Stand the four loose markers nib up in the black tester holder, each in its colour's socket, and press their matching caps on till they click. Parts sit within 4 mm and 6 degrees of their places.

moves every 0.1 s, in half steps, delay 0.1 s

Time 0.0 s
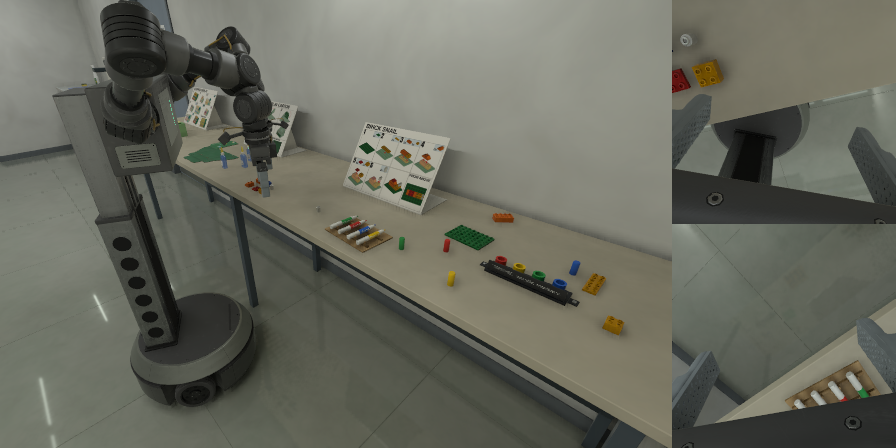C528 R447591474500600500472500596110e404499435 L430609579500600500528500404110e401504624

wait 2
R499498497
R498498495503498499500
R497498490
R497496486504496500500
R495496483504496500500e480502484
R496496482505494498500e475502480
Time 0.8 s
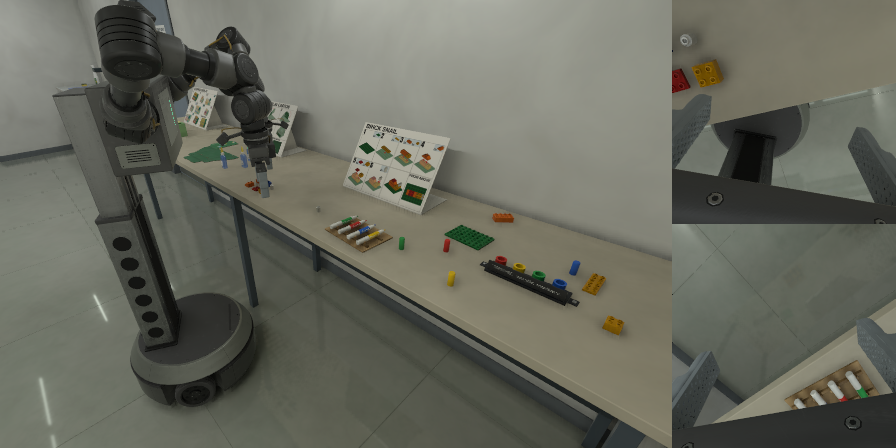C528 R446590472500600502470498596110e401500431 L430609579500600500528500404110e401504624

R495496479508494496500e470506476
R491496478510492497500e467512469
R489498477510492497500e466518466
R489502477512490496500e464522465
R490504479515486495500e462528465
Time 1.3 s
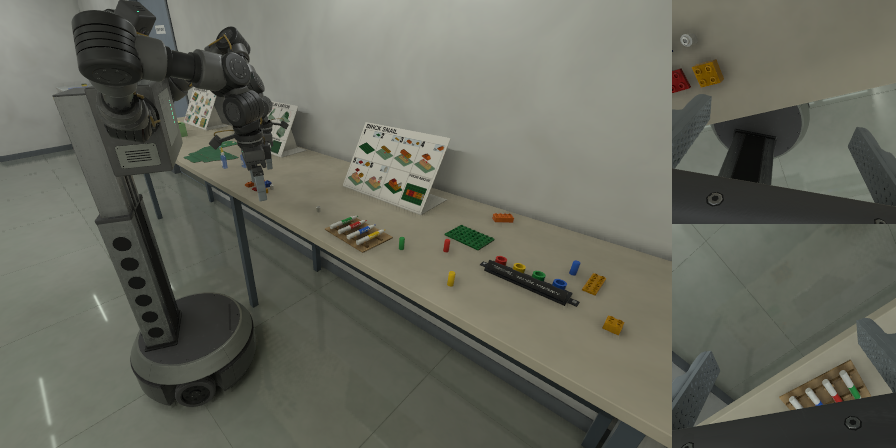C528 R444590466503599510464492593110e393504424 L430609579500600500528500404110e401504624

R489506483515484495500e461532462
R488508487517482494500e463538463
R488512491519480494500e464544463
R488516498520478492500e468552465
R490520505521474490500e472558466
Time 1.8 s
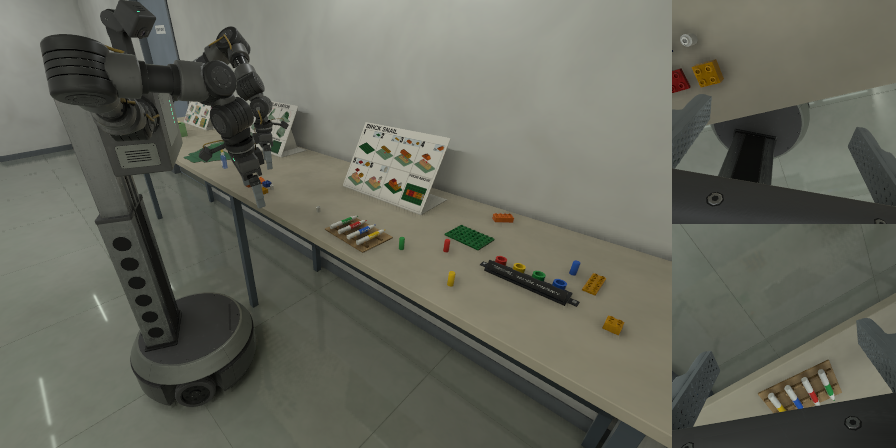C528 R441593463505596528448479583110e383514415 L430609579500600500528500404110e401505624

R492520516524470487500
R493522525524468486500e482566474
R496522535524466486500e491572478
R499522544525462484500e502574484
R503520555527458480500e509576488
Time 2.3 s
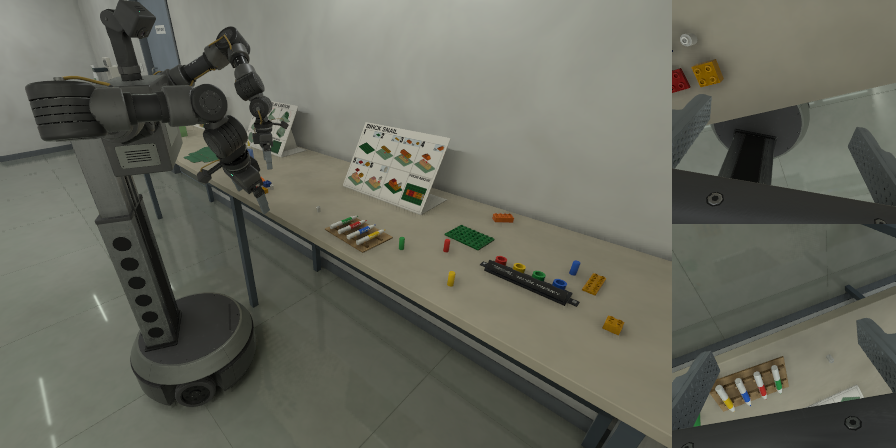C528 R440598469506587549424472559110e380531408 L430609579500600500528500404110e401504624

R506516564525456477500e520576497
R507512573526452475500e531572503
R506506581525450473500e537566509
R506502588524448468500e544562514
R507494592523446466500e552558521
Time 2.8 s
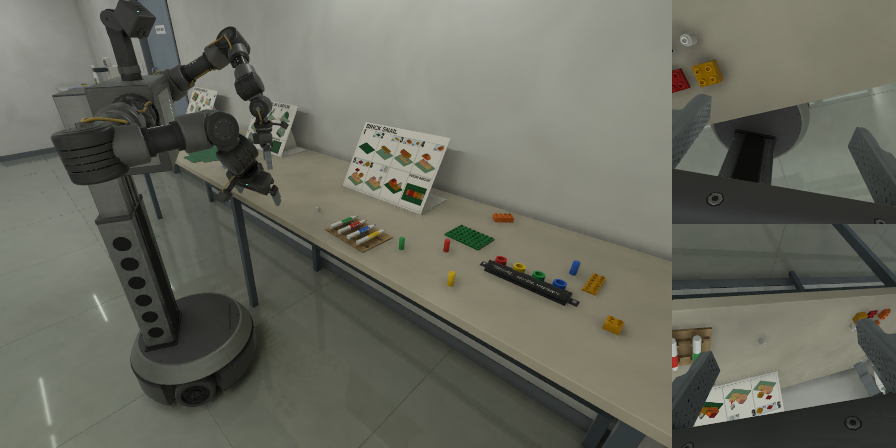C528 R442601485500575566404481521110e387549409 L430609579500600500528500404110e401504624

R506490594523444466500e562540527
R506486594519442465500e565526537
R504486589516442461500e571514539
R501488585513440460500e573506546
R500492577511440459500e572496548
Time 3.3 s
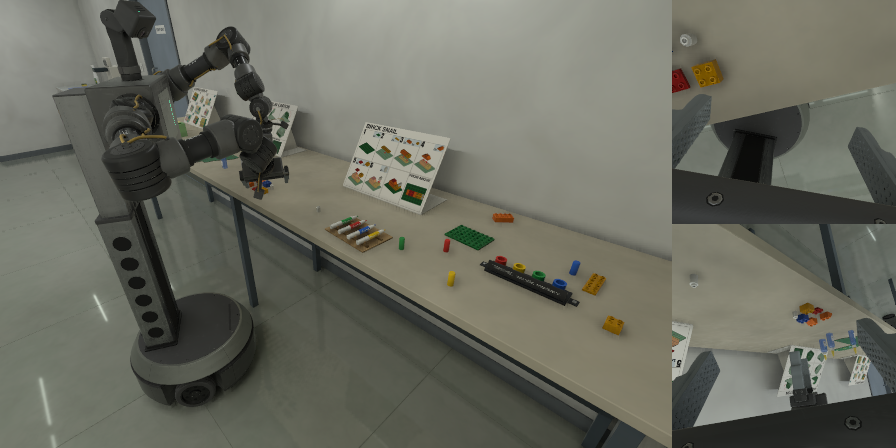C528 R443598508486565575405512471110e404556418 L430609579500600500528500404110e401504624

R499496568507438458500e572484552
R499500555503438458500e570468553
R501504543498438459500e567458556
R503506531494438457500e560450556
R508504520492438459500e554440556
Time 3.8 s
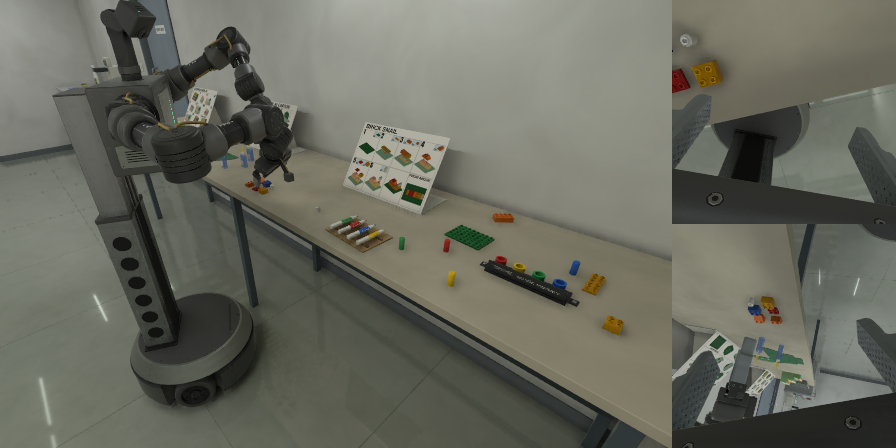C528 R443598523471571565443542429110e421548432 L430609579500600500528500404110e401504624

R512502509491440461500e544432554
R517498500488444462500e535426555
R519494490485446465500e528424553
R524488481485448467500e520422550
R527482474483452470500e511418547
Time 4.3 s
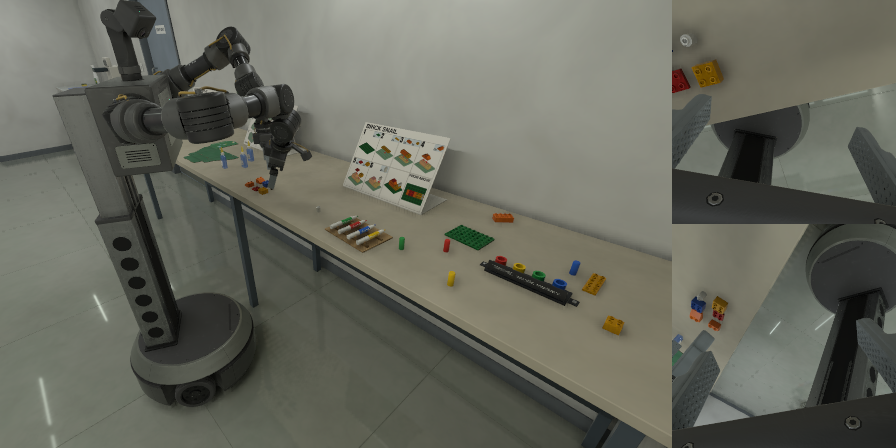C528 R447598523470586542499544410110e430530445 L430609579500600500528500404110e401504624

R529478468482456472500e503420544
R528474464482458474500e497422542
R530470460481462476500e493426538
R530466458480466480500e489428536
R528464457481470482500e486436533
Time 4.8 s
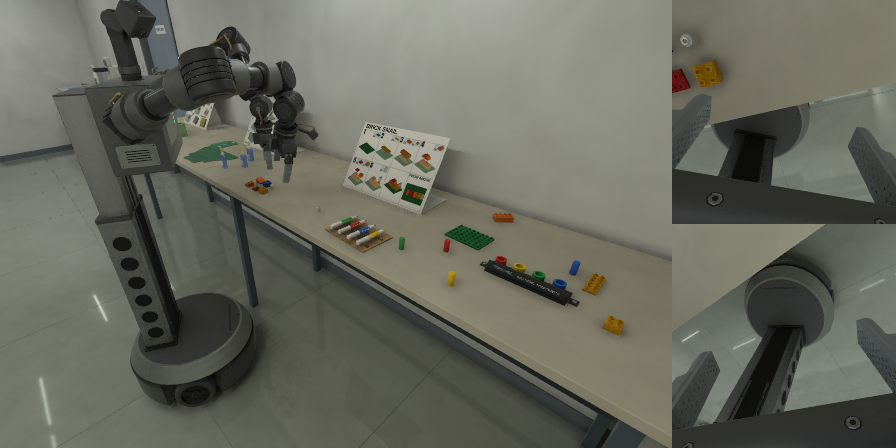C528 R454592514479596518540526412110e429511455 L430609579500600500528500404110e401504624

R525462460482474485500e483442528
R523462461484476486500e481446523
R520464463485480488500e480452520
R515468465486484491500e481458517
R513472471488486491500e484466515
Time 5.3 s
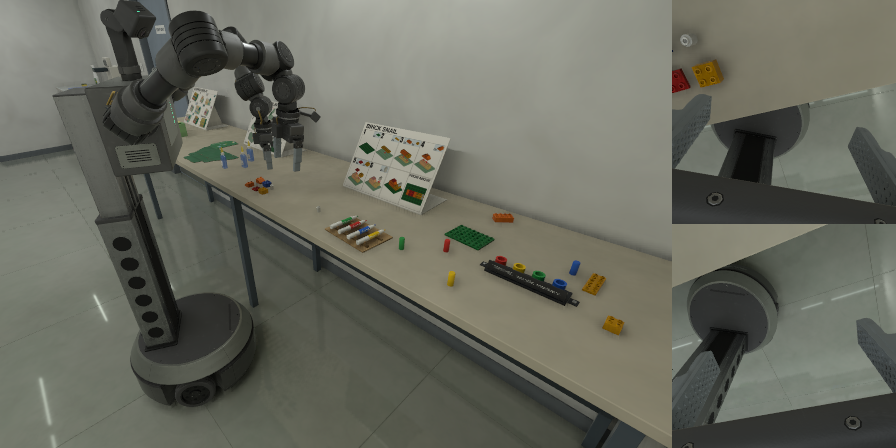C528 R460583504489599502560508420110e424498460 L430609579500600500528500404110e401505624

R511476476491490495500e487472512
R509482482493492495500
R506486489
R502492494496498499500
hold
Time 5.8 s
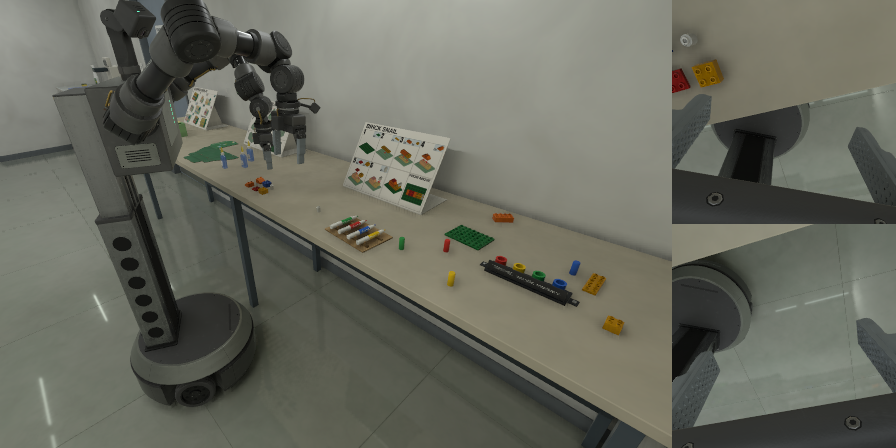C528 R462578499493600495566501425110e422494462 L430609579500600500528500404110e401504624

hold
hold
B500500499
B500500494
B500500486
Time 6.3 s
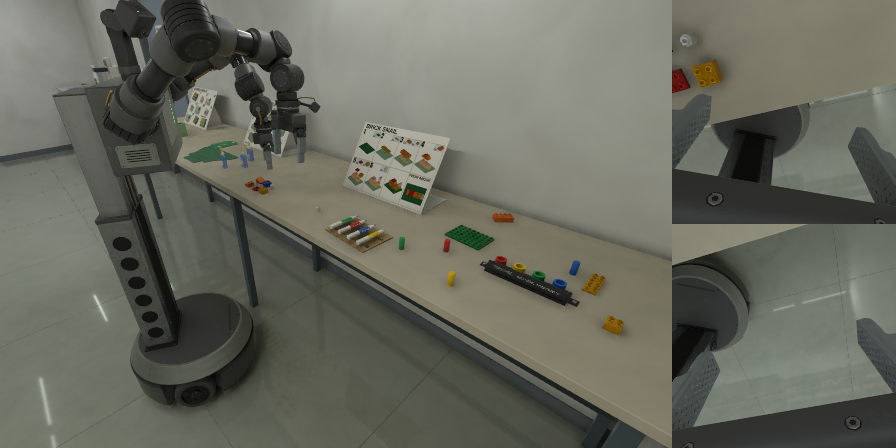C528 R462578499493600494566500424110e422494462 L430609578500600500527500404110e402504623

B500500477
B500500468
R498500495 B500500461
B500500454
L499500497 B500500447
